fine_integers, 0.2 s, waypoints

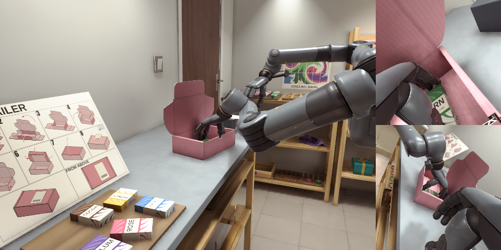R 503 -373 1014, 7 12 -99, 50 86 14, 40, tips 16 19 124, 26 75 125, 6 75 124, -15 75 120. L 619 -142 884, 5 -1 -100, -98 19 -5, 92, tips 17 8 123, 28 -99 126, 6 -102 125, -18 -102 121. Base. Camera 173 938 1240, 45 -86 -24, -89 -46 -1
50260,-37287,101393,8081,29896,2096,3983,1626,1858,12350,2609,7499,12479,560,7484,12444,-1511,7506,12049,61947,-14232,88393,-19754,24032,-633,9164,1678,783,12342,2833,-9903,12575,560,-10159,12515,-1752,-10182,12089,0,0,0

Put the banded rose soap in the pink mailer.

50255,-37295,101394,8080,29895,2094,3997,1618,1873,12349,2624,7503,12477,560,7490,12440,-1519,7442,12045,61940,-14228,88383,-19756,24032,-631,9310,1690,829,12361,2833,-10103,12475,560,-10255,12511,-1715,-10265,12081,3,0,-1
